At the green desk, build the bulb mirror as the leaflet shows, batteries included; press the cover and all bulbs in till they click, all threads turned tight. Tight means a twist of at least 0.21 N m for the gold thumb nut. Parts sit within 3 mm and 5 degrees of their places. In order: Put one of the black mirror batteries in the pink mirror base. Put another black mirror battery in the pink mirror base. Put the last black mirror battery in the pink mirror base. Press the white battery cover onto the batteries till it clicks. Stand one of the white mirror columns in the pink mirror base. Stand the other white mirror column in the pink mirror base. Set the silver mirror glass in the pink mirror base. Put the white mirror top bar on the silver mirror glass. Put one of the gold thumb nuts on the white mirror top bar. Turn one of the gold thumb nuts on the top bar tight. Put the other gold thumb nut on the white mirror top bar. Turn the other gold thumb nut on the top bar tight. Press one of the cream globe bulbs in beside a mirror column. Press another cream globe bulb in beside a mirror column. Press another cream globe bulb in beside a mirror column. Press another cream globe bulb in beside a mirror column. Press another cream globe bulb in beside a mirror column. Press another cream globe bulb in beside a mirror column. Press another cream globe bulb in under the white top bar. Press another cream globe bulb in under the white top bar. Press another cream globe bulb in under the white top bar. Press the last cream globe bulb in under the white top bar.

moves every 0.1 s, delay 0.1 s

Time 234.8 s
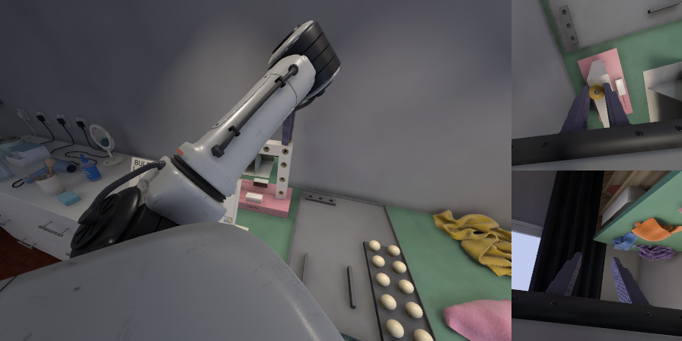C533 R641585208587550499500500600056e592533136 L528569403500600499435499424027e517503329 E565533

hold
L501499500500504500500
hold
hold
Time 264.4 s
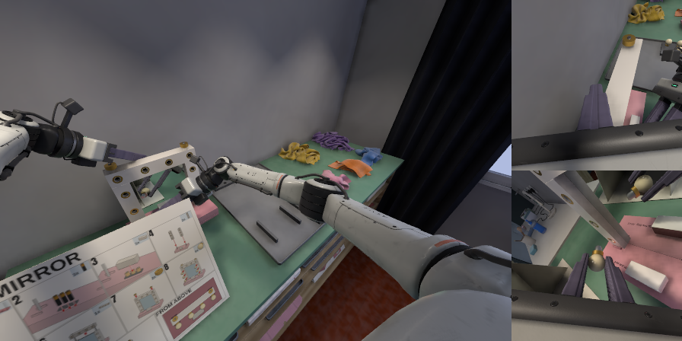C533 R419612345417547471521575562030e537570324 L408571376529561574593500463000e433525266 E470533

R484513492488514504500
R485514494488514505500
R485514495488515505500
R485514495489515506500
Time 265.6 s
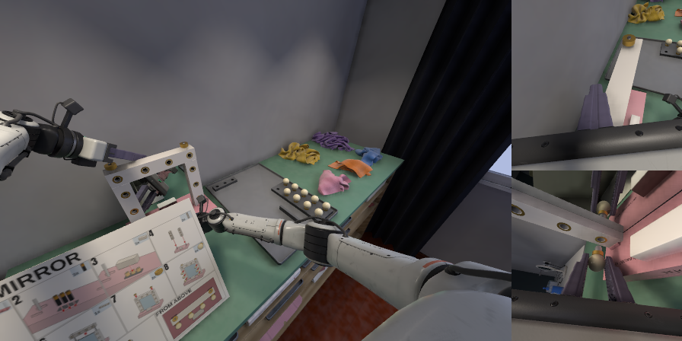C533 R407624342403526498525594524030e539590313 L408571376529561574593500463000e433525266 E470533

R497501505499500500500
R494502510
R492501511
R492501510
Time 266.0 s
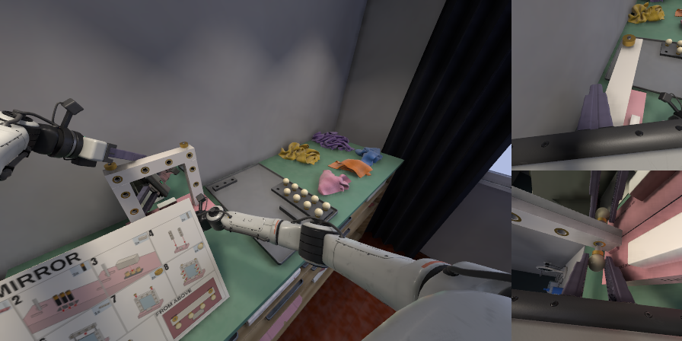C533 R405624345403526497525594523030e535589312 L408571376529561574593500463000e433525266 E470533

R495501505500501499500
hold
hold
hold
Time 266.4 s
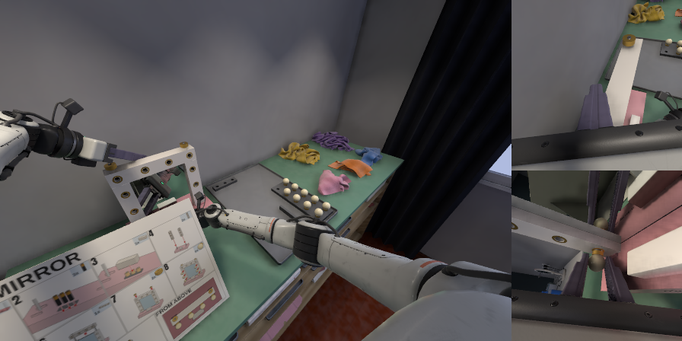C533 R404624346404527498526594523030e533589312 L408571376529561574593500463000e433525266 E470533

hold
hold
R499501499
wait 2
R496501503
R494501505
R493501506
R492501507
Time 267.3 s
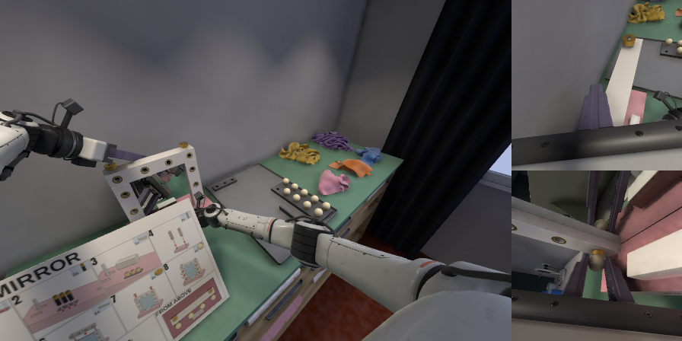C533 R403624347404526497525594523030e530588312 L407571376529561574593500463000e432526267 E470533

R492501507
hold
hold
R494501504
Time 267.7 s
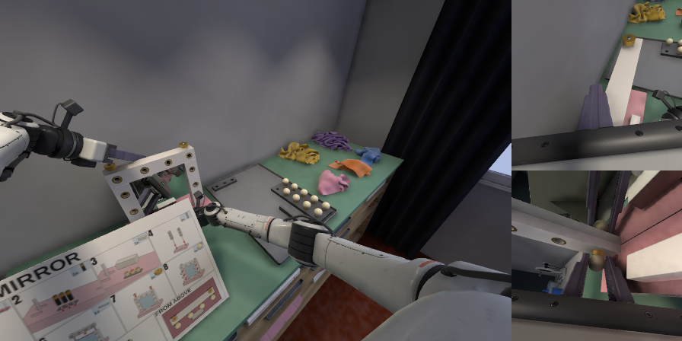C533 R403624347404527496525594523030e530588312 L407571376529561574593501463000e432526267 E470533

R497501501
R499501499
R500501496
R500501496500500500500
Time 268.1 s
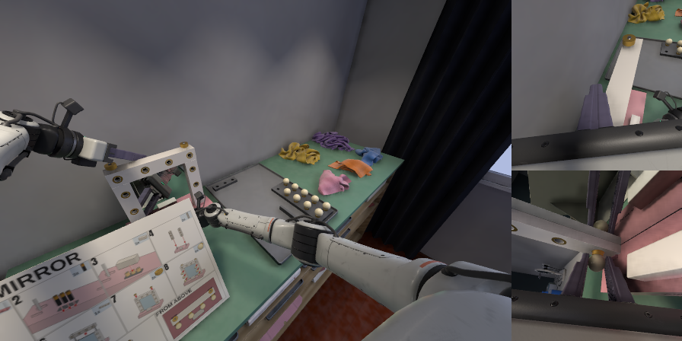C533 R404624347404526499525594523030e532589312 L408571376529561574593500463000e433525266 E470533

hold
hold
R501501496500499500512
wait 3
R501501498
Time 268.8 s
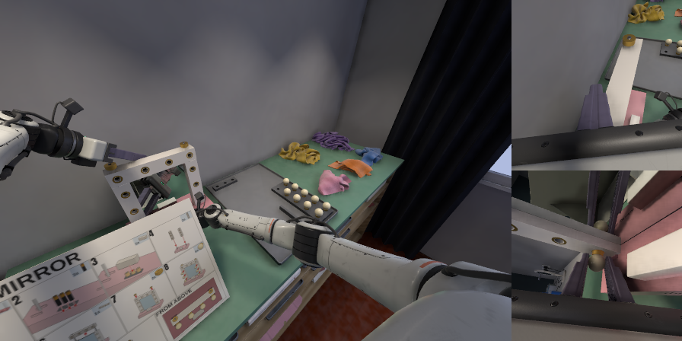C533 R404624346403526498525594523042e533589312 L408571376529561574593500463000e433525266 E470533

hold
R507500501
R520496502
R529486505496501500496
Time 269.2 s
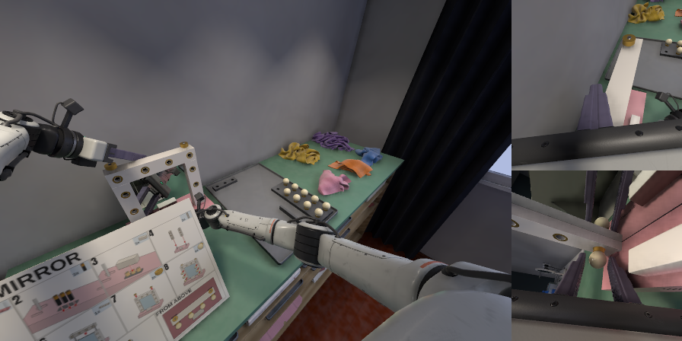C533 R406624346404526498525594523042e538589314 L408571376529561574593500463000e433525266 E470533

R532473509491502500500
R532464514486503500500
R531462517483504500500
R530464520481505500500
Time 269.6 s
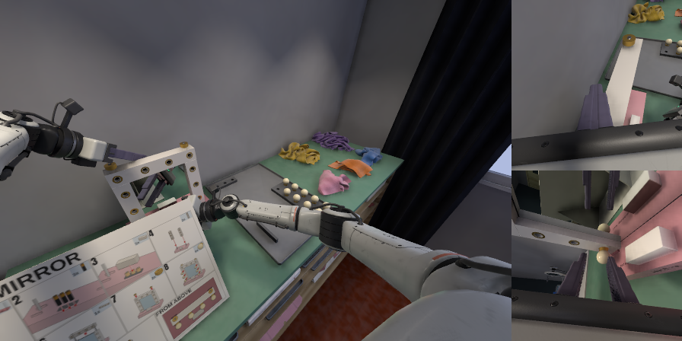C533 R420612350404526499526596507038e554580322 L408571376529561574593500463000e433525266 E470533

R531468522481506500500
R532471524482506500500
R532475525482506499500
R533478526482507499500
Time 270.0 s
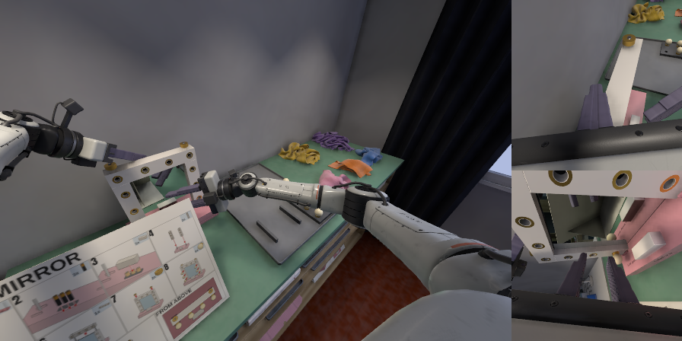C533 R436596362404527501526593474038e566570326 L408571376529561574593500463000e433525266 E470533

R534482527483508498500
R536486527483508498500
R537488528483508498500
R538491528484509497500
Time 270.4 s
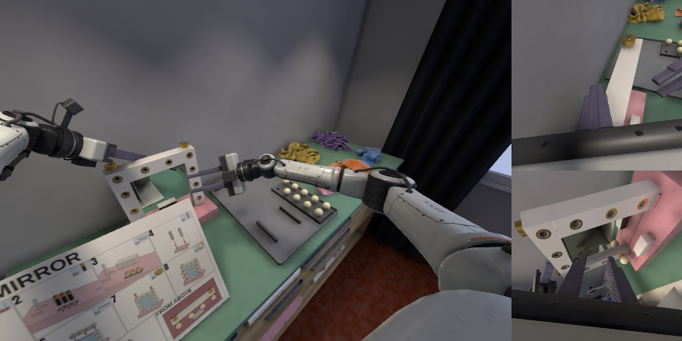C533 R449590372405530505524584451038e576562327 L408571376529561574593500463000e433525266 E470533

R539494528484509496500
R541497528484510497500
R542500527485511497500e518484496
R543502526486511496500
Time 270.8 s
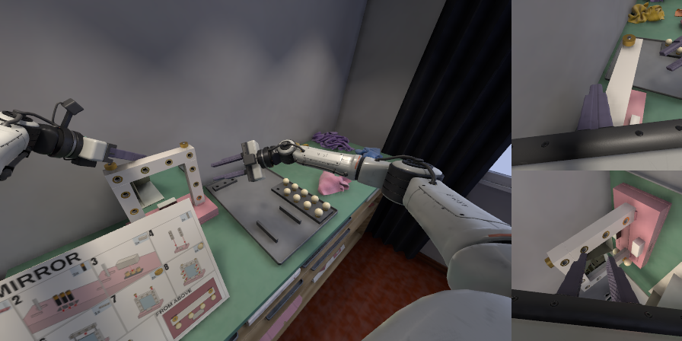C533 R467588384408536511519568429038e585555326 L408571376529561574593500463000e433525266 E470533

R544505525486512496500
R545508522486513496500
R545511520487513496500
R545514519487513497500
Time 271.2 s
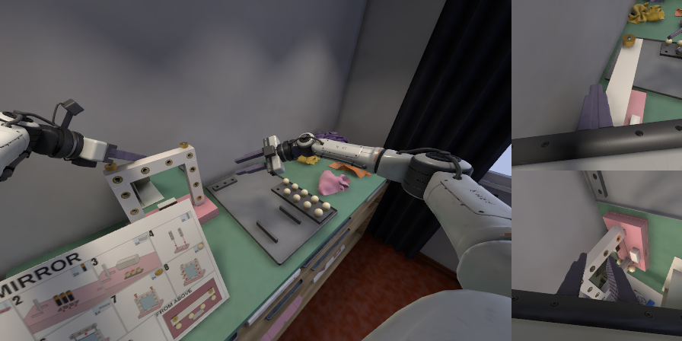C533 R486590394413545519507551414038e592550323 L408571376529561574593500463000e433526266 E470533

R545517517487514497500
R545520514488515497500
R544522512489515498500
R543525510488515499500
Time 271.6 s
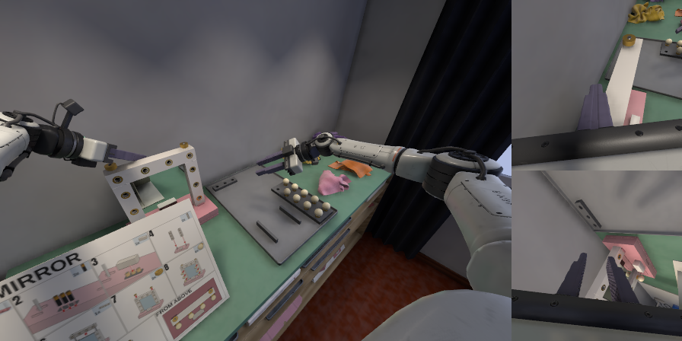C533 R508599402421553529487532406038e599549319 L408571376529561574593500463000e433526266 E470533

R542528508488515499500
R540530506489515500500
R539532504489515500500
R537535502489515501500
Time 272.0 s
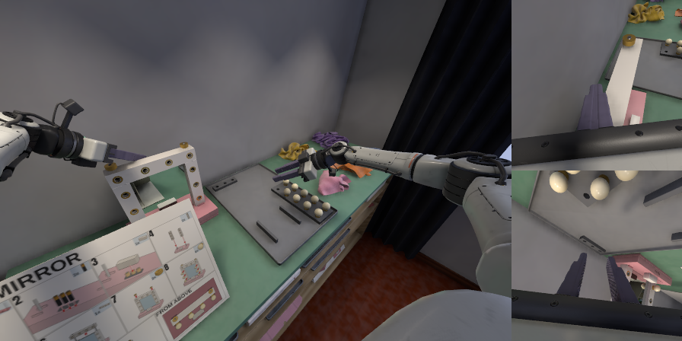C533 R524610405427558536468517407038e604550315 L408571376529561574593500463000e433526266 E470533

R534536501489515501500
R530533500490514501500
R522526500492510501500
R513517500495506501500
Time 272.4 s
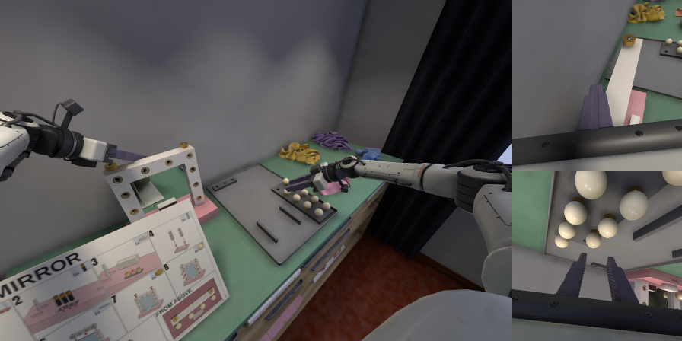C533 R538624405434563541449502414038e606552313 L408571376529561574593500463000e433526266 E470533

R505508500498503500500
hold
hold
hold
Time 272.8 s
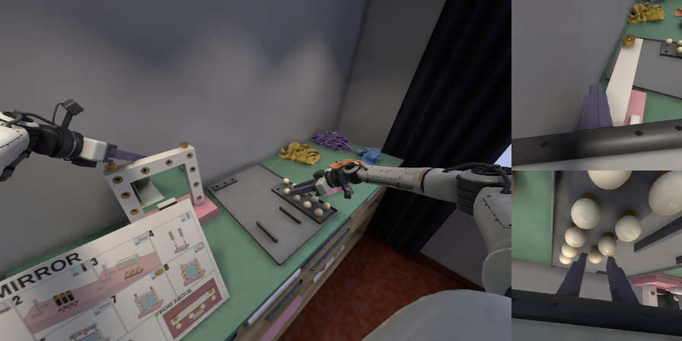C533 R541627405436564542445500416038e606552313 L408571376529561574593500463000e433526266 E470533

hold
hold
R500499501
hold
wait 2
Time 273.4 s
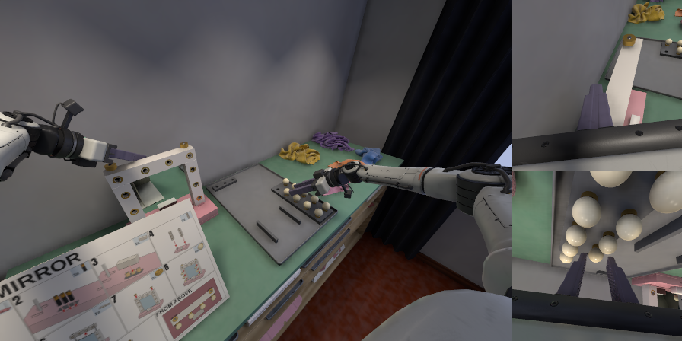C533 R541627405436564542445500416038e606552313 L408571376529561574593500463000e433526266 E470533

R495505504
R490510508
R487513509500499500500
R489512508
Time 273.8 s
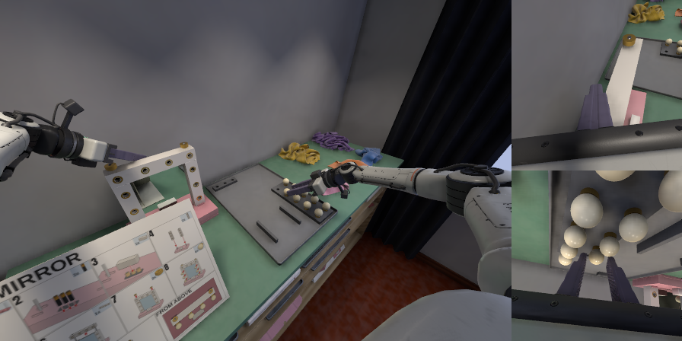C533 R537630408435564541446500416038e602555315 L408571376529561574593500463000e433525266 E470533

R490511507
R491509506
R494506504
hold
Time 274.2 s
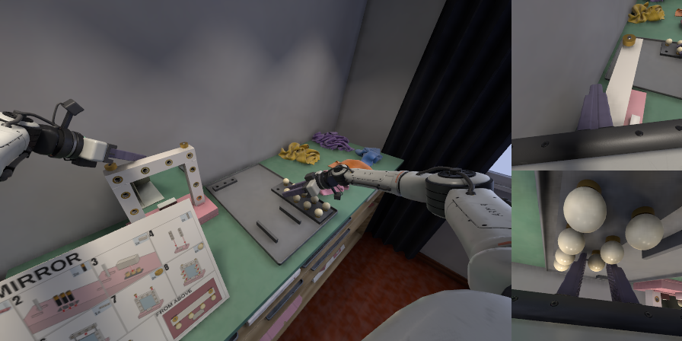C533 R534634410435564541446500416038e598558318 L408571376529561574593500463000e433525266 E470533

hold
R500500500500500500462
hold
hold
hold
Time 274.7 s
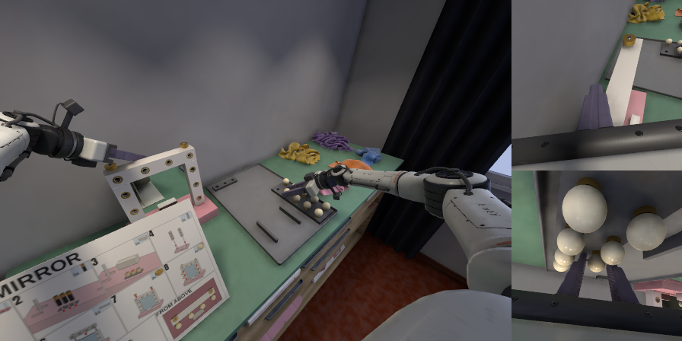C533 R534634410435564541446500416031e598558318 L408571376529561574593500463000e433526266 E470533

hold
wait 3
R498489499
R494478497502498499500
R481477491506493499500
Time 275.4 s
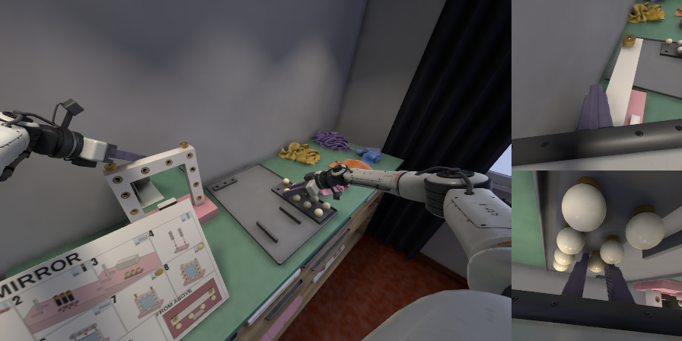C533 R533631410435564542446500416030e600555317 L408571376529561574593500463000e433525266 E470533

R468483484511489500500
R460485480513487500500
R458485477514486500500
R455485476514486501500
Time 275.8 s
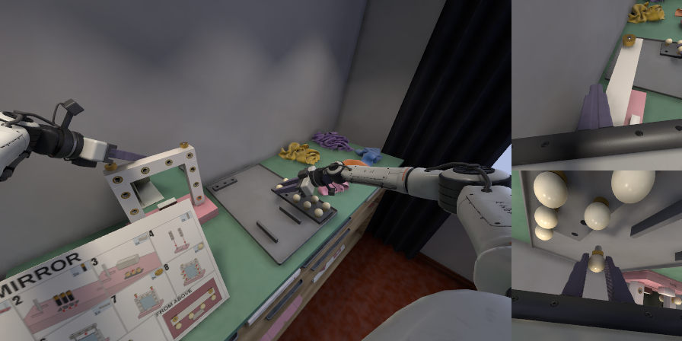C533 R517622401428557540463518409030e602554316 L408571376529561574593500463000e433526266 E470533

R454486475514487502500
R453485474515488502500
R453486473515489502500
R453487473515489502500
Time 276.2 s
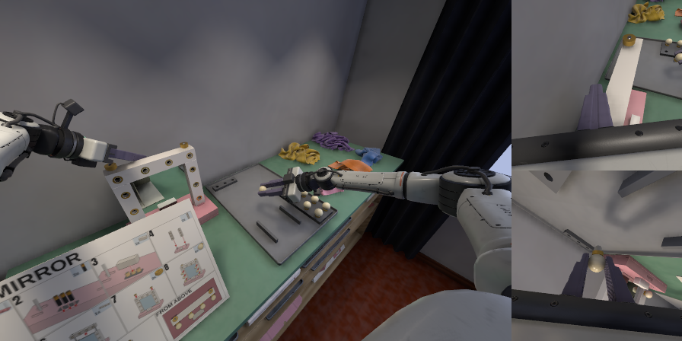C533 R497616389420546538479538410030e601557316 L408571376529561574593500463000e433526266 E470533

R453488474515488502500
R452489474516488502500
R453490474516489503500
R454491474516490503500
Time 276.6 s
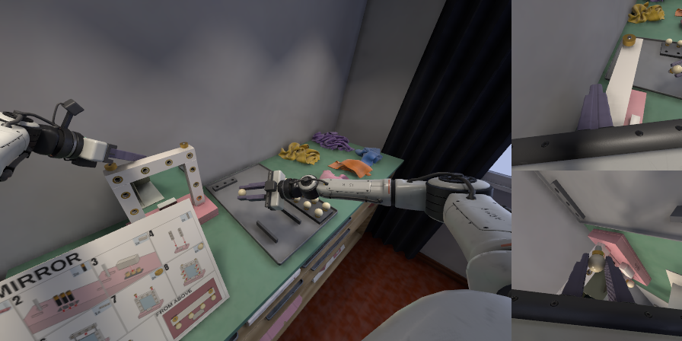C533 R477611377412535533493558419030e596564317 L408571376529561574593500463000e433526266 E470533

R455492475515490503500
R456493475515489503500
R457494476516489503500
R459495477516490503500
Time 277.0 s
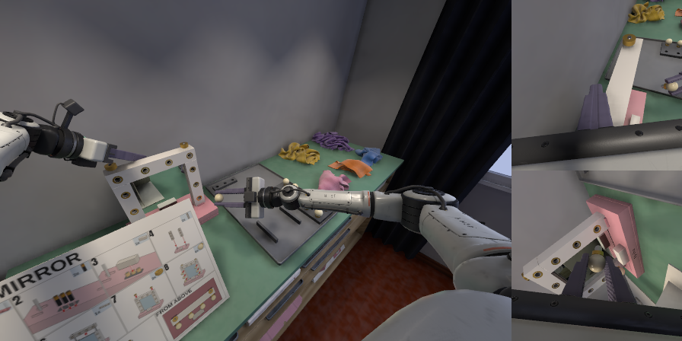C533 R460608368407525526501573432030e587575318 L408571376529561574593500463000e433526266 E470533

R459496478515490503500
R460496479515489503500
R461497480516489503500
R462499481516490504500
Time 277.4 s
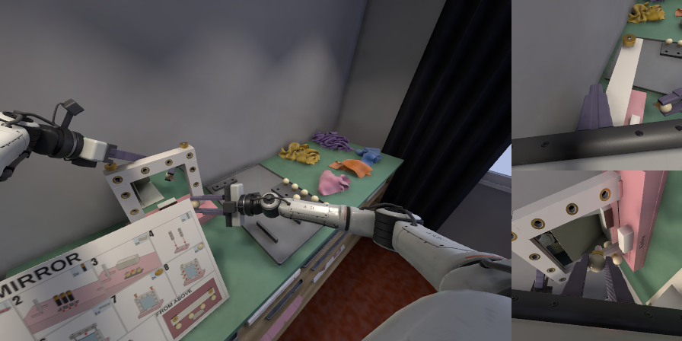C533 R442606358402516515507587452030e573587315 L408571376529561574593500463000e433526266 E470533

R462500481515490504500
R462500482516490504500
R461500483516490504500
R460501483516492504500
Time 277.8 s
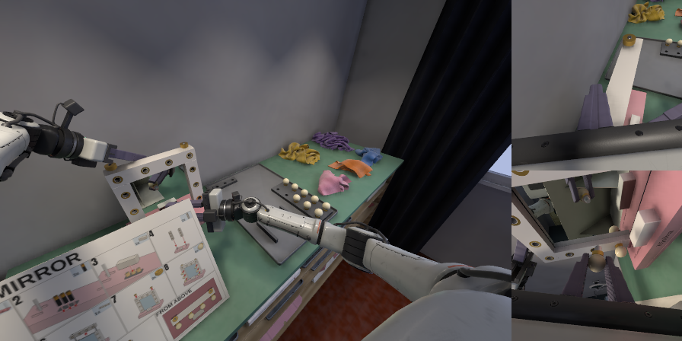C533 R423606348400506500506597478030e555596310 L408571376529561574593500463000e433526266 E470533

R459500484516494504500
R465500487514496504500
R473501490510499503500
R486501495505500501500
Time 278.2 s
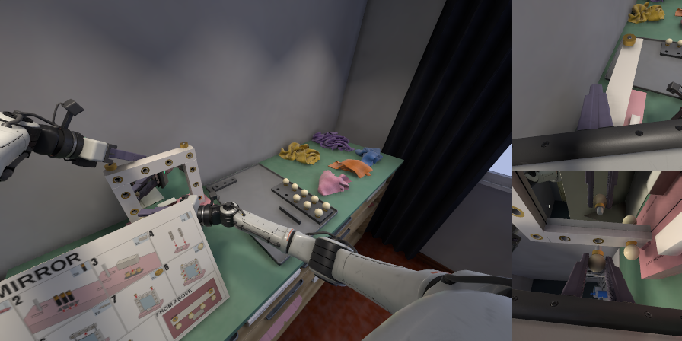C533 R410606343400501494501600497030e539598306 L408571376529561574593500463000e433526266 E470533

R496500499502500500500
R500500501
hold
R499500501
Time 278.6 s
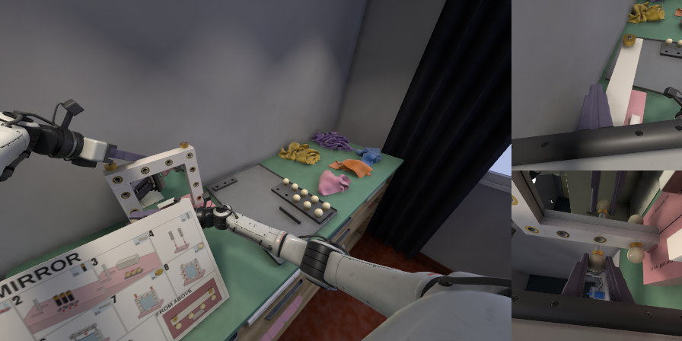C533 R407606342400500494500600500030e538598305 L408571376529561574593500463000e433526266 E470533

R496501505
R492502510499501500500
R491501511
R492501508
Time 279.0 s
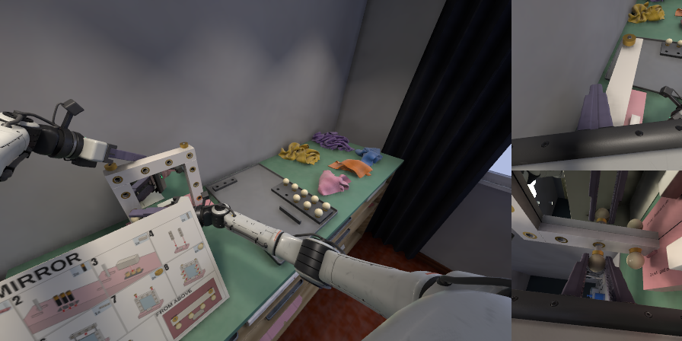C533 R405606345400500495500600499030e533596306 L408571376529561574593500463000e433526266 E470533

R496500505
hold
hold
hold
R497501504
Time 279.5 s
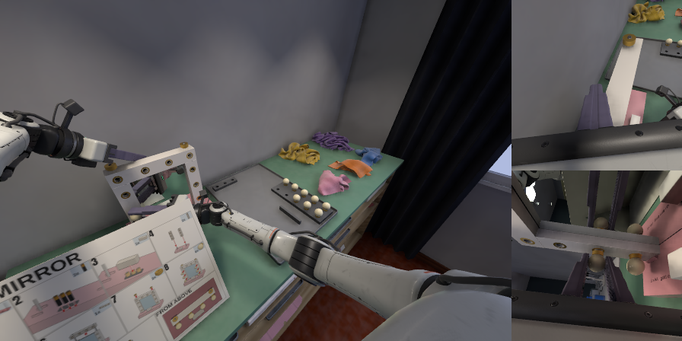C533 R404606346400500495500600499030e531595306 L408571376529561574593500463000e433526266 E470533

R494501507
R493500507
R492500509
R492500508500502500500
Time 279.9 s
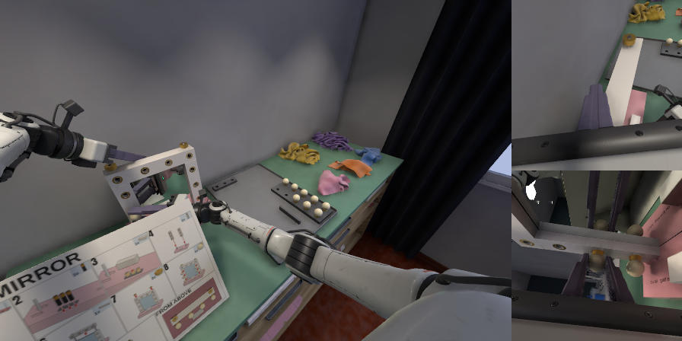C533 R402606347400500493500600499030e528593307 L407572376529561574593501463000e432526267 E470533

hold
hold
R495500506
R497500503
R499500501
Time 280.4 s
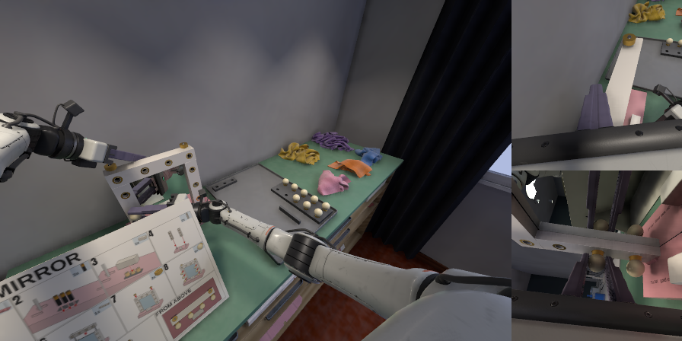C533 R403606347400500494500600500030e529594306 L408572376529561574593500463000e433526267 E470533

R501500499
R501500498
hold
hold
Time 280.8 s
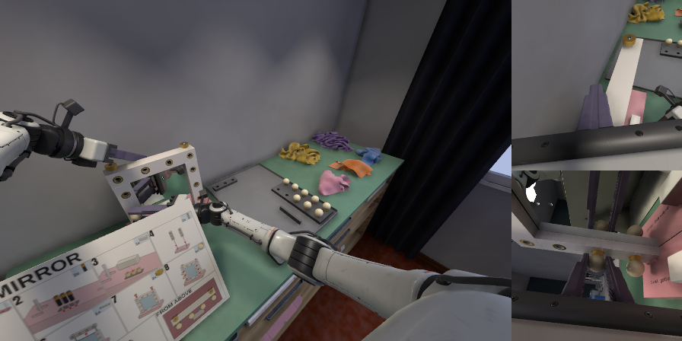C533 R403606346400500496500600499030e531595306 L408571376529561574593500463000e433525266 E470533

R501500498500499500512
hold
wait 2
R503501500
R512501501
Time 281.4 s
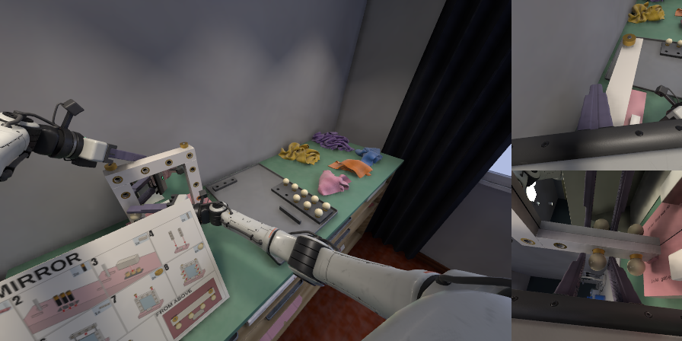C533 R404606346400500495500600500042e531595306 L408572376529561574593500463000e433526266 E470533

R525501503499501500500
R534500507496504501500
R536499511492508503500
R536499516489511504500
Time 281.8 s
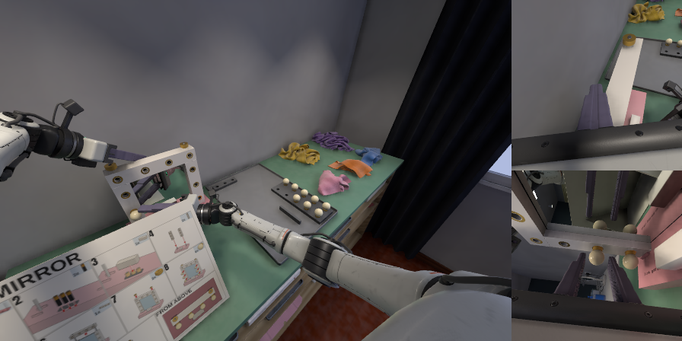C533 R417606349400499502499600493042e546600305 L408572376529561574593500463000e433526266 E470533

R536499519487512504500
R536499521487512504500
R537500523487512504500
R538501524487512504500
